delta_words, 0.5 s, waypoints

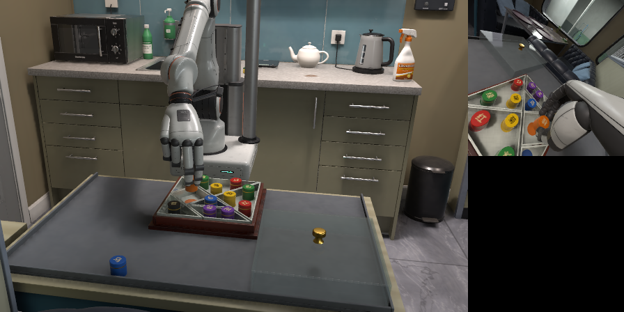R -105 479 1100, 0 100 0, 16 0 -99, 26, tips 21 41 176, 33 88 178, 9 90 177, -14 61 79, -31 59 72. Base. Camera 1363, 1 36 93, 100 -2 0

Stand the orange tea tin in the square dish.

R down 22 away 1 tipaway 0 close 15t501508498i499496499m500496498r500500500l501500500 B500500500
